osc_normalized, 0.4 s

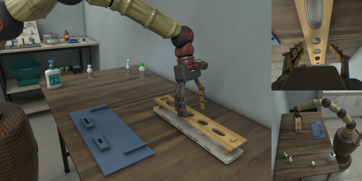R 741 -377 93, 1 -36 -93, 100 0 1, 102. Base. Camera 201 -801 465, 49 76 -41, 84 -53 2

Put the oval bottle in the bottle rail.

[0.088, 0.444, 0.258, 0.005, -0.247, -0.261, 0.12, 0.000, 0.000, 0.000]
